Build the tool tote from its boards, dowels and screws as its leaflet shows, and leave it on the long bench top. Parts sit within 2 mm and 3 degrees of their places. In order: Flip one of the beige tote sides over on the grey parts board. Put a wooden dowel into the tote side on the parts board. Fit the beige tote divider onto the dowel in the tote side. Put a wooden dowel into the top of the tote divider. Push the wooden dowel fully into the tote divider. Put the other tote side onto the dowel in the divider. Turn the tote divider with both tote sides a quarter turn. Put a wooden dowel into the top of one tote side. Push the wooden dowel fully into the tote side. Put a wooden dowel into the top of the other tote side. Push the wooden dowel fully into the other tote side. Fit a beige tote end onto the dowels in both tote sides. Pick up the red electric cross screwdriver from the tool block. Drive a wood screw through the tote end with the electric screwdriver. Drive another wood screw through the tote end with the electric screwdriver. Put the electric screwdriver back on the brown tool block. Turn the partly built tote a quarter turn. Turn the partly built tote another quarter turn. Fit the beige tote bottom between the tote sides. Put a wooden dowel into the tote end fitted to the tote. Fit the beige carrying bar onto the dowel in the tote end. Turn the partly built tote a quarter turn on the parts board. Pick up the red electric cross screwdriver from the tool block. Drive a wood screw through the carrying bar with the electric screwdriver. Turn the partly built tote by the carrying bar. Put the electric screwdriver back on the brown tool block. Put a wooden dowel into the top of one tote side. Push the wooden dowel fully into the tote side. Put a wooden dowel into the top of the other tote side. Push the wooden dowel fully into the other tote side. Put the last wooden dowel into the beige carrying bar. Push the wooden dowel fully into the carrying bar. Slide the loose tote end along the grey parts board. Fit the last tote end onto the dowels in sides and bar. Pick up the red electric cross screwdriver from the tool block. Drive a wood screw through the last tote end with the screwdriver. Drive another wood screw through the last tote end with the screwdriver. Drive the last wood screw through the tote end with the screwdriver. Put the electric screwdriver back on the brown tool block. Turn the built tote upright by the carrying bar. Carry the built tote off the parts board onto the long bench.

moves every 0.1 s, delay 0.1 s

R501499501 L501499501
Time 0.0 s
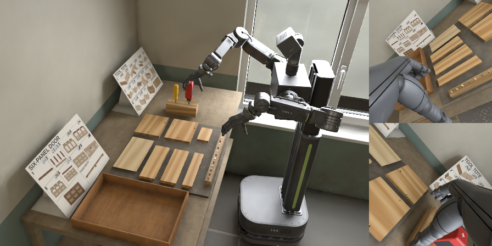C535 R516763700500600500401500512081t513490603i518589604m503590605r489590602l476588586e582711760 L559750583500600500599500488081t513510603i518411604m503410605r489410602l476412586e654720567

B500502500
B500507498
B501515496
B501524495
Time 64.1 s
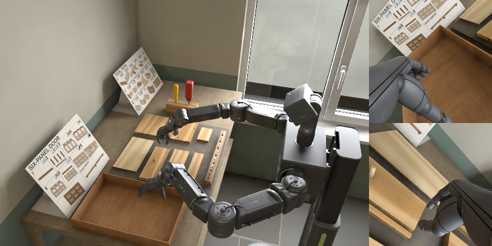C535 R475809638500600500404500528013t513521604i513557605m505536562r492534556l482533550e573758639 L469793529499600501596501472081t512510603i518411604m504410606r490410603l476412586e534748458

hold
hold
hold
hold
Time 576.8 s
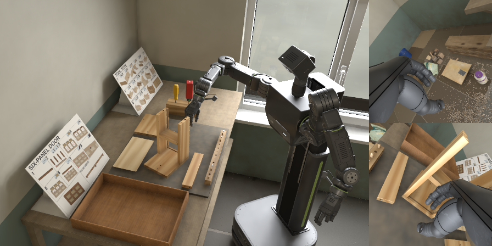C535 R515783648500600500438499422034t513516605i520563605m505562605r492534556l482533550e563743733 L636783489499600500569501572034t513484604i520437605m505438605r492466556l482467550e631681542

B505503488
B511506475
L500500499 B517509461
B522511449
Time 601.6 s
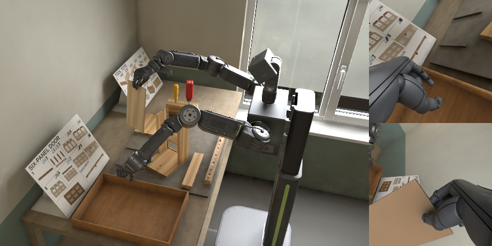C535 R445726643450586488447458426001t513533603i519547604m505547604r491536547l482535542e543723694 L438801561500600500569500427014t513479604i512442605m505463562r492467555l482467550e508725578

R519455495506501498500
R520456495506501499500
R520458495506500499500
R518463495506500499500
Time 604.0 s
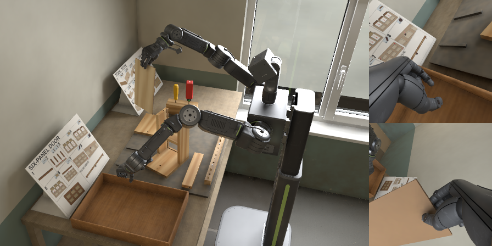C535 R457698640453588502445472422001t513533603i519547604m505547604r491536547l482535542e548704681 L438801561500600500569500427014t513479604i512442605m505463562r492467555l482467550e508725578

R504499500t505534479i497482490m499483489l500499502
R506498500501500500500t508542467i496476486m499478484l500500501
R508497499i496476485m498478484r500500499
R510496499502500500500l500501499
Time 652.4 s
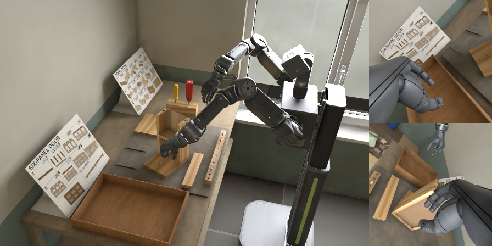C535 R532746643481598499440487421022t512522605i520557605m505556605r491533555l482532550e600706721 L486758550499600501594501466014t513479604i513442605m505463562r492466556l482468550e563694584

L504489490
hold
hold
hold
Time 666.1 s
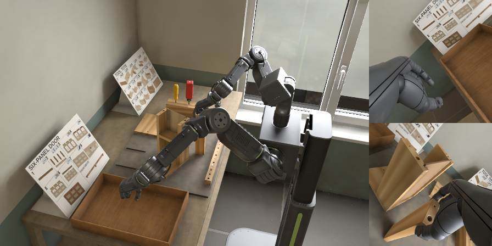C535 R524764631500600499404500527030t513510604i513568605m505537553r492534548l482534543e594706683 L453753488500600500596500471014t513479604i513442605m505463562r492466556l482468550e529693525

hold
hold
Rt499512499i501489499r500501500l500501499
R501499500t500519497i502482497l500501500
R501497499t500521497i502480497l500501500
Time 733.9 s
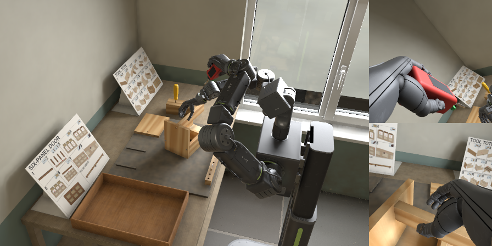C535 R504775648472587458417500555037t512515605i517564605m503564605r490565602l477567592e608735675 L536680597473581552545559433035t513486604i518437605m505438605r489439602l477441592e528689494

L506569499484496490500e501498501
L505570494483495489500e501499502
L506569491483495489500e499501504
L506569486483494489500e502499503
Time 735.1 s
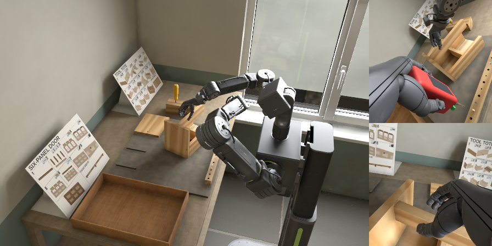C535 R504775648472587458417500555037t512515605i517564605m503564605r490565602l477567592e608735675 L541748591497600503568504427035t513486604i518437605m505438605r489439602l477441592e526690503

L500534523
L500532520500500500500
L501529515
L501525509
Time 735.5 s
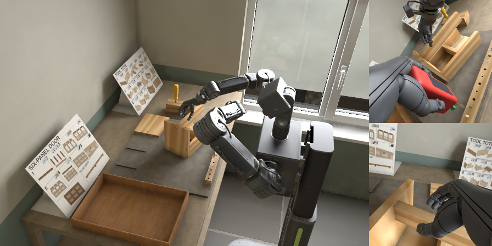C535 R504775648472587458417500556037t512515605i517564605m503564605r490565602l477567592e608735675 L540761598498600501569502427035t513486604i518437605m505438605r489439602l477441592e524694515

L501520504
L501514501t503452476i500524493
L500509499
L501505499
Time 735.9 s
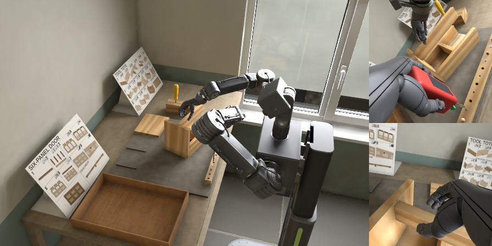C535 R504775648472587458417500555037t512515605i517564605m503564605r490565602l477567592e608735675 L541768601498600502569503427035t513486604i519437605m505438605r490439602l477441592e523698520

hold
Li499523493m499521490
hold
Lt503453477i498522493r501508498
hold
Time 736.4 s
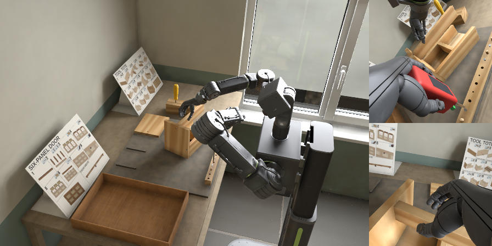C535 R504775648472587458417500555037t512515605i517564605m503564605r490565602l477567592e608735675 L541769601498600502568503427035t513486604i520437605m504438605r490438602l477441592e523698521

R500501498
R500503497
R498507495
R497510493
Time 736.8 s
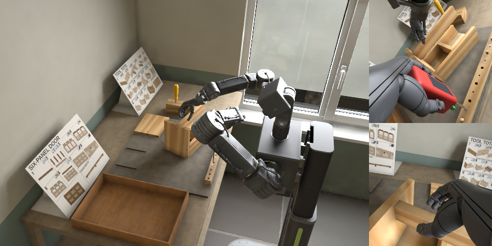C535 R503775648472587458417500555037t512515605i517564605m503564605r490565602l477567592e608735675 L541769601498600502568503427035t513486604i519437605m503438605r490438602l477441592e523698521

R496513491
R496514491
R497512491
R498509493
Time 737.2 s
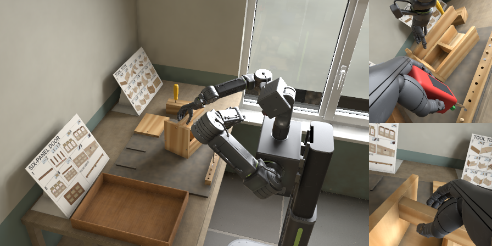C535 R502780645472587458417500555037t512515605i517564605m503564605r490565602l477567592e605735675 L541769601498600502568503427035t513486604i519437605m503438605r490438602l477441592e523698521

R499505496
hold
hold
hold
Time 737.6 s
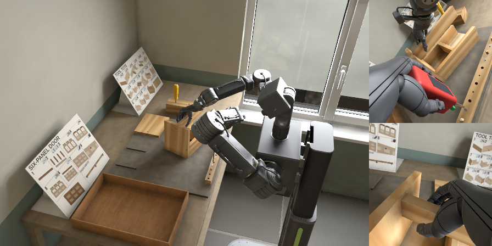C535 R501782645472587458417500555037t512515605i517564605m503564605r490565602l477567592e604735675 L541769601498600502568503427035t513486604i519437605m503438605r490438602l477441592e523698521

Rt500505500i500497500m500496500r500496500l500498500
R501499498t500506500i500496500m500495500r500495500l500497500
Rt500506500i500496500m500495500r500495500
Rt500506500i500496500m500495500r500495500l500497500
Rt500505500i500496500m500495500r500495500l500497500
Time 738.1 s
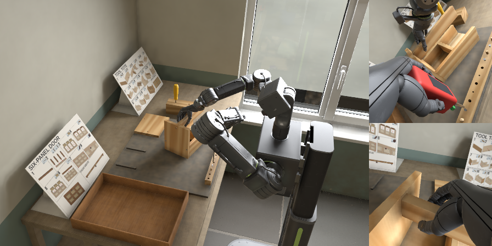C535 R501782644472587458417500555027t512521605i517560605m503559605r490560602l477564592e604735675 L541769601498600502568503427035t513486604i519437605m503438605r490438602l477441592e523698521

Rt500505500i500496500m500495500r500495500l500497500
Rt500505500i500496500m500495500r500495500l500496500
Rt500505500i500496501m500495500r500495500l500496500
Rt500500499i500496500m500494499r500494500l500495500
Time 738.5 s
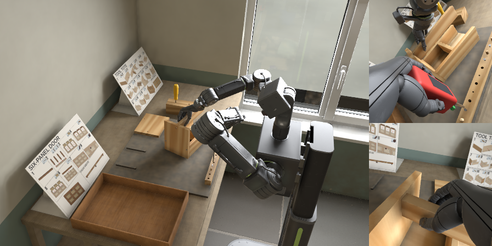C535 R501782644472587458417500555017t512525605i517555605m503554606r490554602l477559592e604735675 L541769601498600502568503427035t513486604i519437605m503438605r490438602l477441592e523698521

Rt500500499i500494500m500500499r500499500l500495500
Rt500507498i500497499m500498499r500498499l500493500
Rt503529488i500487495m500493497r500495498l500492500 L501498498
Rt507545473i499478489m501487494r501493498
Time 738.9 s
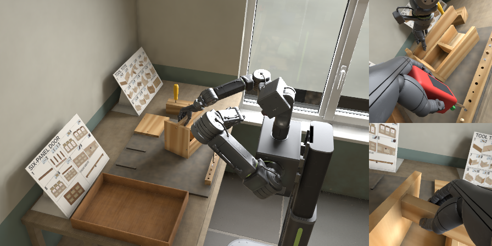C535 R501782644472587458417500555015t512525605i517552606m503552605r489552603l476552592e604735675 L540769601498600502568503427035t513486604i519437605m503438605r490438602l477441592e523698521

Rt509550462i499472485m501483492r501492497l501495499
Rr501491497l502494498 Lt505453477i498523493r500507498
Rm500484492
hold
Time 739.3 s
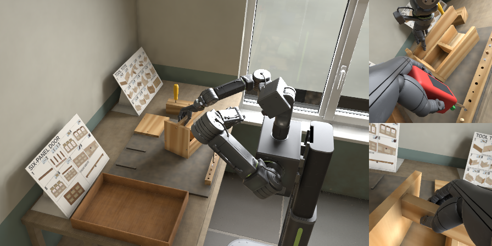C535 R501782644472587458417500555011t513527604i518551605m504551605r490551602l476551593e604735675 L541769601498600502568503427035t513485604i519437605m503438605r490438602l477441592e523698520

Rt508548463
Rt508547465i499474486m502485493
Rt508546467i499474487m502486493 Lt504452476i500524492
Rt507545468i499475487
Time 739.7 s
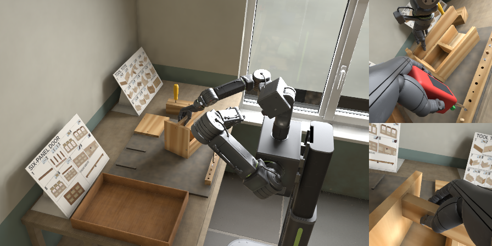C535 R501782644472586458416500555011t513527604i517551605m503551605r489551603l476550592e604735675 L541769601498600502568503427035t513485604i518437605m503438605r490439602l477441592e523698520

Rt507545469r501492497
Rt507544471i499476488m502487494
L500500498
L500501497
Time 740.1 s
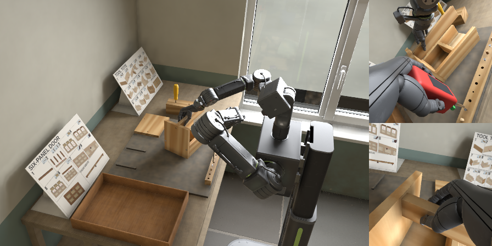C535 R501782644472586458416500555012t513527604i518551605m503551605r489551602l476550592e604735675 L541769601498600502568503427035t513486604i519437605m503438605r490438602l477441592e523698520

L499504497499500500500t504453477i498523493
L499505497
L499506497
L500506497
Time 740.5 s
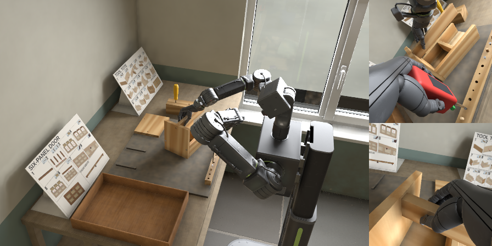C535 R501782644472586458416500555012t513527604i517551605m504551605r489551602l476550592e604735675 L540771600498600501568502427035t513486604i519437605m503438605r490438602l477441592e522699521

L501505498500500499500
L501504498
L501505499
L501504499
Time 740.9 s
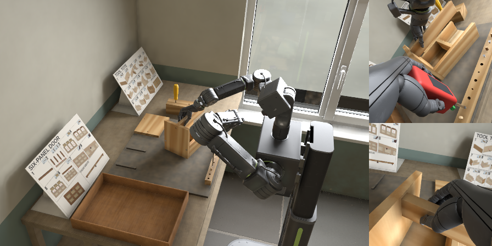C535 R501782644472586458416500555012t513527604i517551605m504551605r489551602l476550592e604735675 L540773600499600501568502427035t513486604i518437605m503438605r490438602l477441592e521700521

L501504499
L501505498t505452476i499524493m501522490
L501505498500500500500
hold
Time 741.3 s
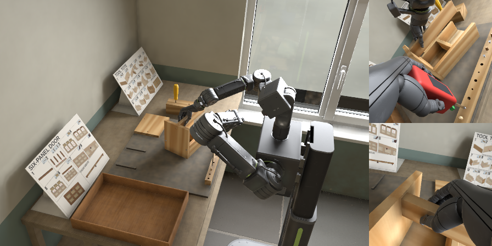C535 R501782644472586458416500555012t513527604i517551605m504551605r489551602l476550592e604735675 L540773600498600501568502427035t513485604i518437605m504438605r490438602l477441592e521700521

hold
hold
Rt505544471l503495498
hold
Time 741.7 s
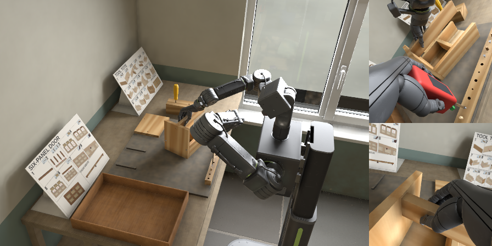C535 R501782644472586458416500555012t513527604i517551605m504551605r489551602l476550592e604735675 L540773600498600501569502427035t513485604i518437605m504438605r490438602l477441592e521700521

Lt506451474i498526491m500518494
Rl502497499
hold
hold
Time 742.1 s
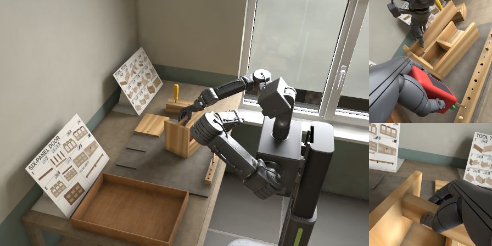C535 R501782644472586458416500555012t513527604i517552605m504551605r489551603l477550592e604735675 L540773600498600501569502427035t514485604i515437605m503438605r489439602l477441592e521700521

hold
L500504498t505451473i502527491m501519494
L500503498
L500501499
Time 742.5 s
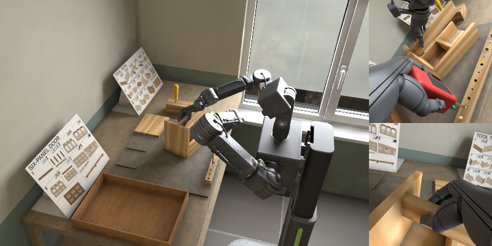C535 R501782644472586458416500555012t513527604i517552605m504551605r489551603l477551592e604735675 L540773600498600501569502427035t514485604i518437605m503438605r489439602l477441592e521700521

L501497499t504452474i498526491
Rl500497499 L501492499t504453476i498525492m500518494
L501485498t503454477
L501479498
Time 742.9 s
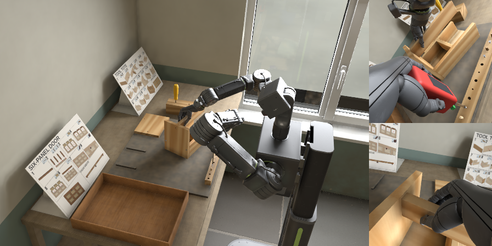C535 R501782644472586458416500555012t513527604i517551605m504551605r489551602l477551592e604735675 L540772600498600501568502427035t514485604i518437605m503438606r490438602l477441592e521700521

L501476498t503455478i499524493
L501476499
L501480499t503455479
L501486499
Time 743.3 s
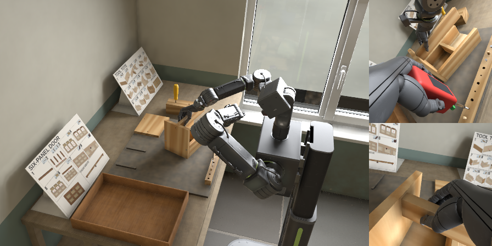C535 R501782644472586458416500555012t513527604i517551605m504551605r489551603l477551592e604735675 L540765600499600501569502427036t513485604i518437605m503438606r490438602l477441592e522698518

hold
hold
L501498499t503456480i499523493r500506499
hold
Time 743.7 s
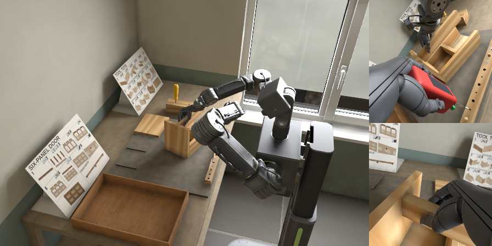C535 R501782644472586458416500555012t513527604i517551605m504551605r489551603l477551592e604735675 L540762600499600501568502427036t513485604i518437605m503438606r490438602l477441592e523697517

hold
L497498495502500499500
L492498490504499497500
L484497481508499494500
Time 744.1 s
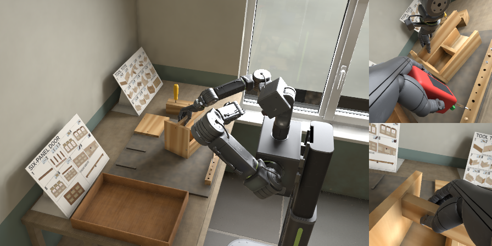C535 R501782644472586458416500555012t513527604i517551605m504551605r489551603l477551592e604735675 L539762599499600502569502427036t513485604i517437605m503438606r489438602l477441592e523697517

L477497474511498491500
L470497469514498488500
L465497467515498486500e480530432
Rt505543472r501491496 L462497467516498486500
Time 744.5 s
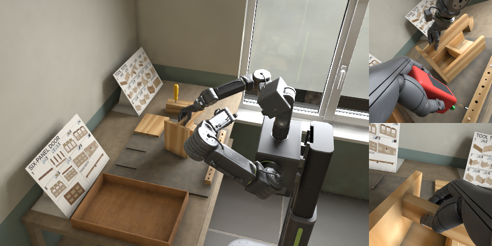C535 R501782644472586458416500555012t513527604i517551605m504551605r489551603l477551592e604735675 L531762592510598515570504429036t513485604i517437605m503438606r489438602l477441592e516702502

L460496467517497486500
L461497466517497486500
L463497464517497486500
L466497461517497486500e511539440
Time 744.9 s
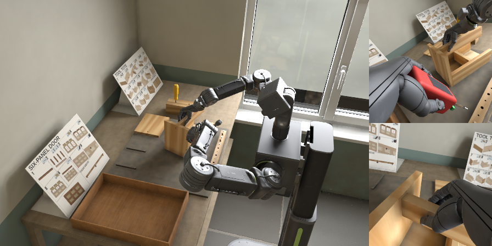C535 R501782644472586458416500555012t513527604i517551605m504551605r489551602l477551592e604735675 L518761582526590535573505432036t513485604i517437605m503438606r489438602l477441592e511715478

L469497460517497487500e517536443
L470498459517497487500e521534448
L470499461517498486500
L468500467517498486500
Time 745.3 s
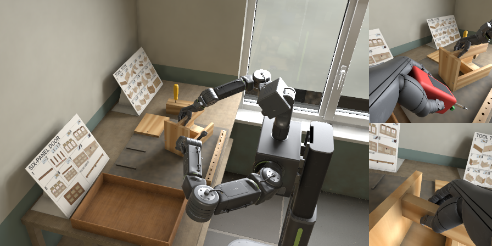C535 R501782644472586458416500555012t513527604i517551605m504551605r489551602l477551592e604735675 L507760569539576552576506435036t512485604i517437605m503438606r489438602l477441592e516728458

L466503475517498486500
L463509489516497486500
L460515502516497486500
L457520515517497486500t503456480i501523493m501518493r501507498
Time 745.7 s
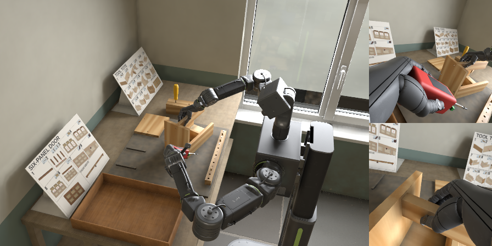C535 R501782644472587458417500555012t513527604i517551605m504551605r489551602l477551592e604735675 L495761562549556567579505438036t512485604i517437605m503438606r489438602l477441592e521740448

L455524523517497486500
L454525528517497486500
L455526531517497486500
L456525531518497486500e488565553
